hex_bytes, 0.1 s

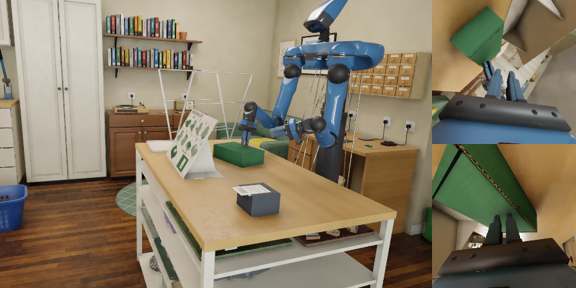R 178 383 1763, -15 81 -56, 94 29 17, 14. L 302 295 1614, -87 29 39, -44 -83 -34, 16. Base. Camera 1309, 1 22 98, 100 -5 0

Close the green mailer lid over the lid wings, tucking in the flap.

7B67D6789800800800DA58018077F7800800800D4D800800800
